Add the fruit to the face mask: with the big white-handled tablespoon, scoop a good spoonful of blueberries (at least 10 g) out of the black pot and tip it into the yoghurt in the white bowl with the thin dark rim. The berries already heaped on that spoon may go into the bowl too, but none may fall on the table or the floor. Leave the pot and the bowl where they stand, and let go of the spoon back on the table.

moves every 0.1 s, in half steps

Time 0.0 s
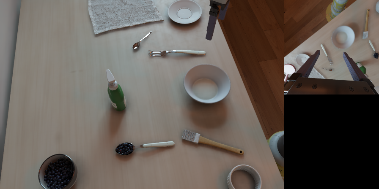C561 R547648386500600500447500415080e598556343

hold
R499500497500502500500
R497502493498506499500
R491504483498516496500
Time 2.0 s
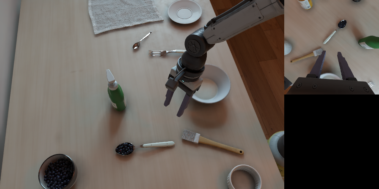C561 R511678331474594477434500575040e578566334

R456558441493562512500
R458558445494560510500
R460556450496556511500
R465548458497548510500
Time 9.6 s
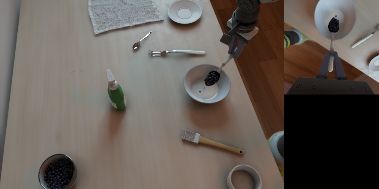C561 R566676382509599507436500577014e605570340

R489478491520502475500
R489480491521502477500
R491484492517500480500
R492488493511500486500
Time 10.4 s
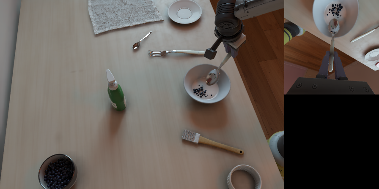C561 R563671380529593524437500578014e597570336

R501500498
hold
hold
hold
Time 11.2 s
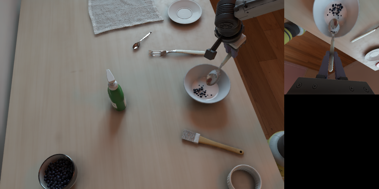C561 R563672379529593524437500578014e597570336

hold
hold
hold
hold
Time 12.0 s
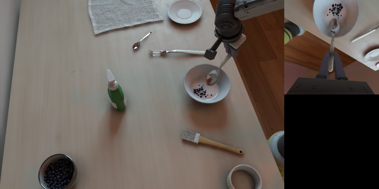C561 R563672379529593524437500577014e597570336

hold
hold
hold
hold
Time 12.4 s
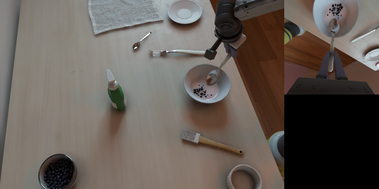C561 R563672379529593524437500577014e597570336

hold
hold
hold
hold
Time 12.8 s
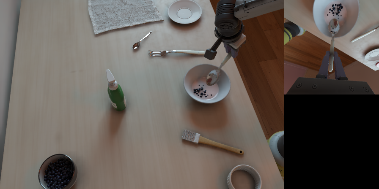C561 R563672379529593524437500577014e597570336

hold
hold
hold
hold
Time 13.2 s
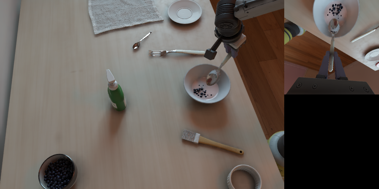C561 R563672379529593524437500577014e597570336

hold
hold
hold
hold
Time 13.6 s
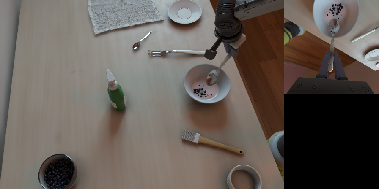C561 R563672379529593524437500577014e597570336

hold
hold
hold
hold
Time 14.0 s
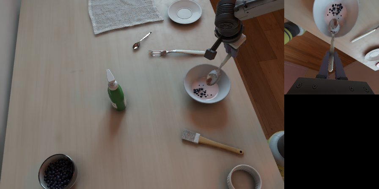C561 R563672379529593524437500577014e597570336

hold
hold
hold
hold
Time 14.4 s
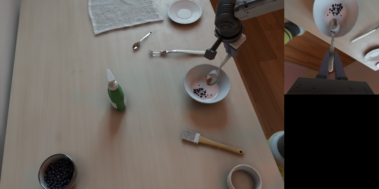C561 R563672379529593524437500577014e597570336

hold
hold
hold
R500498500498500503500
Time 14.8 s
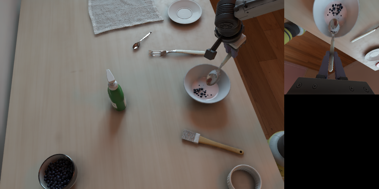C561 R563672379529593524437500577014e597570336

R500498500496502507500
R498494499490502513500
R495492497484502519500
R483494485481504524500
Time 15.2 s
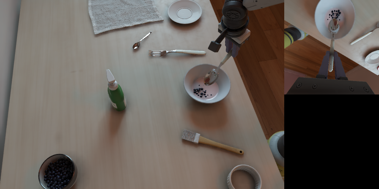C561 R563670379520597516438500578014e601569337

R466498471479506527500
R449508453481508524500
R434516442486508520500
R425522434488508516500
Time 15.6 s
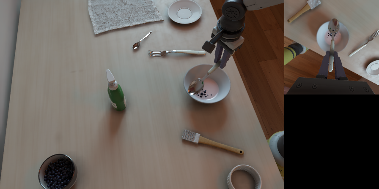C561 R550672368502600502443500582014e601568336

R421524429488510516500
R418526427490510517500
R418526427490510517500
R418528427490512517500
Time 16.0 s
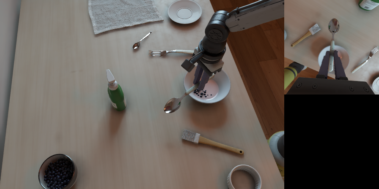C561 R534678354491599495448500586014e593572334

R415530428490512517500
R416534426489510519500
R416536426490510520500
R413536427491510518500e460540478
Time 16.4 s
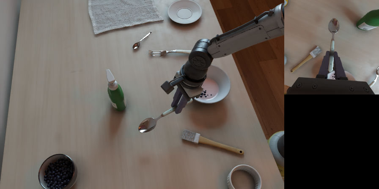C561 R515685337478597489456500590014e584577331

R413536427491510518500
R416538426490510520500
R417540429493510519500
R424542436494510517500
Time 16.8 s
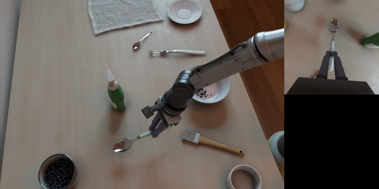C561 R495695319462592486464500593014e573587325

R437542446493508515500
R458542465496506511500
R475538480
R489530491
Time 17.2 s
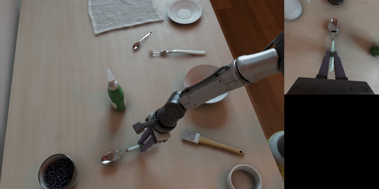C561 R486704312456589485467500595014e566596321

R497520498
R500512500
R500506500
hold
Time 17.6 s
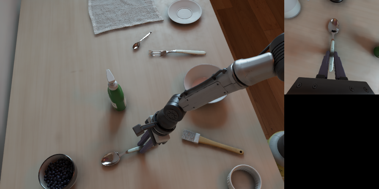C561 R486706312456588485467500595014e566599321

R500500500500500500500
hold
hold
R500500500500500500516
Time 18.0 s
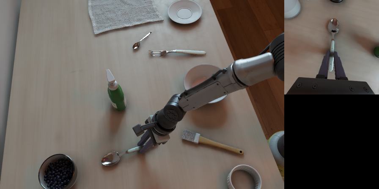C561 R486706312456588485467500595014e566599321

hold
hold
hold
hold
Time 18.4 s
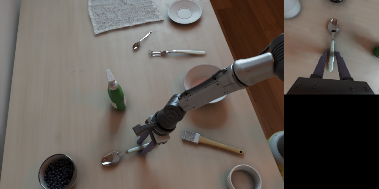C561 R486706312456588485467500595030e566599321

hold
R502500501498500503500
R502498501498500508500
R502496501496500514500
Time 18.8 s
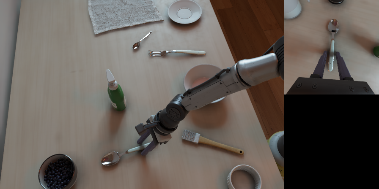C561 R486705312452586483467500595030e568600322

R502496501493500524500
R503496499490500524500e559542507
R503496499493500519500e534520506
R503498499495500516500e514506504
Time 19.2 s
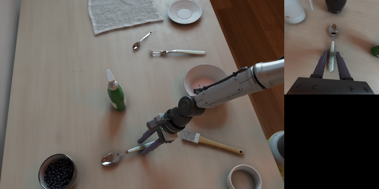C561 R487705312440577479467500595030e578607323

R503500499496500514500e504500505
R502500501495498513500e499498506
R502498501493498515500e496498507
R500500500492500521500e496504507
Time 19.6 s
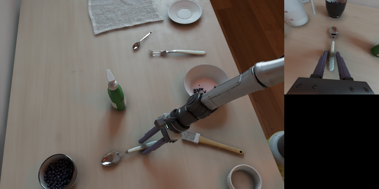C561 R487704312432569475467501594030e579607324

R499500502491502530500e495514509
R497500501490500532500e490522508
R495502501490500532500e485530510
R493502500491500527500e483532509
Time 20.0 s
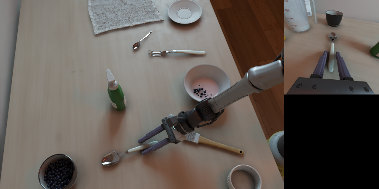C561 R487705313418550471467500594030e576611326

R496502500493500519500e487524506
R496500500497500512492e490514501
hold
hold
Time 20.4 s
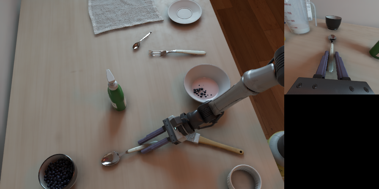C561 R486705313414541470467500594022e574615327

hold
R501500498500500500478
hold
hold
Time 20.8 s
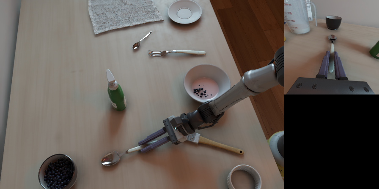C561 R486705312414541470467500594014e574615327

hold
hold
hold
R500496500e492494502
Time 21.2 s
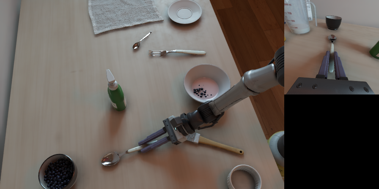C561 R486705312414541470467500594014e574615327

R500490500499500502500e490488501
R498484499e495486501
R500478500499500502500e497482501
R500474500498500503500e499480502
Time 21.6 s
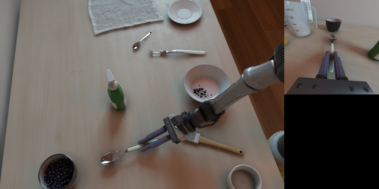C561 R486702312413540470467500594014e573612327

R499476502498500503500e499484502
R497482501e497486501
R500490500499500502500e495490501
R500496500e493496500
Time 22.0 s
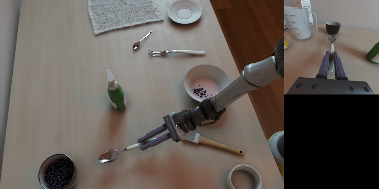C561 R486698312413538470467500594014e572608327

hold
R500498500
hold
hold
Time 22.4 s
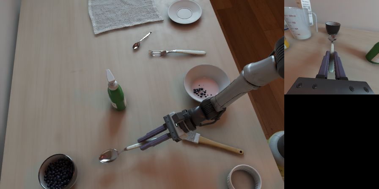C561 R486697312412538470467500594014e572608327

R497496498503500499500
R492488498504500498500
R481472496507498492500
R470458491514496485500
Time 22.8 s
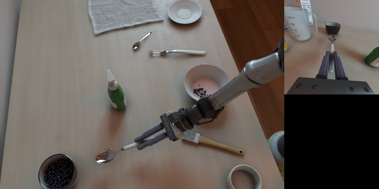C561 R483693312414543471466497594014e572605327

R454440487521492480500
R445432486526490476500
R450444486522492478500
R461462491519494484500
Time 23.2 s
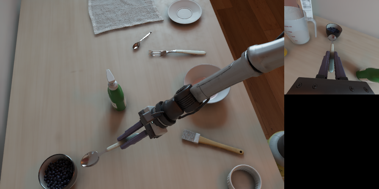C561 R473681309424559474460488591014e570590323

R466468491517494487500
R465466493514494488500e467464489
R471476494512494488500e468470490
R477482496510496492500
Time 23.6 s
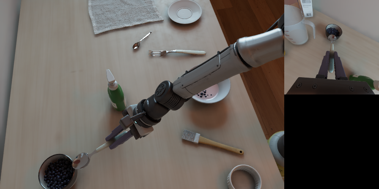C561 R466675307432570479454482587014e563582321

R480484495509496493500
R481484493509494493500
R481486493509494493500
R480484495509496493500
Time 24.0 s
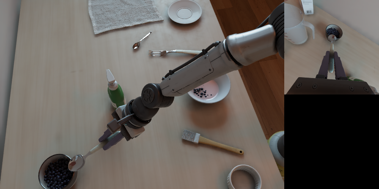C561 R462672306437575481449479584014e558578319

R480482495509496493500
R478482494509496493500
R472482492511494490500
R468482495514492488500
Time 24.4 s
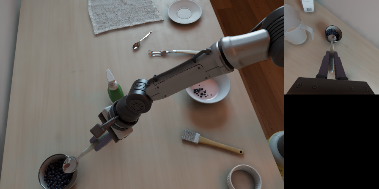C561 R456669304444581485444476579014e555580317

R467480497516492489500
R466480494516492489500
R463480492518490485500
R461480491518488485500
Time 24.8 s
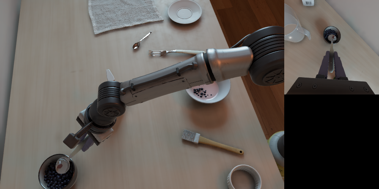C561 R448664303454588492436472571014e549589314

R473484495513492489500
R486492496506496494500
R495496497
R498498499
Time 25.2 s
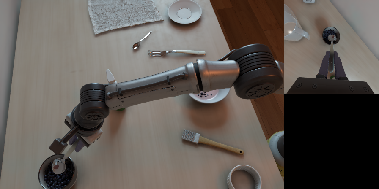C561 R445663302457590495433472568014e544597312

hold
hold
R498504499503500499500
R498508499504498498500
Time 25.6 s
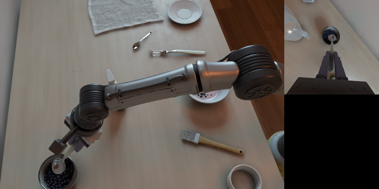C561 R445663302458591496432471568014e544597312

R497518498505496496500
R496528500508496495500
R495534497509496493500
R495536497507498492500
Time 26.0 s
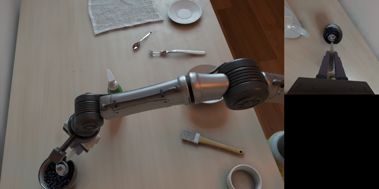C561 R444668302461592499429471565014e541605311

R494536499501502494500
R494532499495506497500
R494528499491510499500
R497526498489512498500
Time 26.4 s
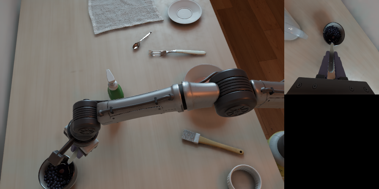C561 R443675301464593498431475568014e538612311

R497524498487514499500
R497522498482516499500
R499518497480518498500
R499518497479520497500
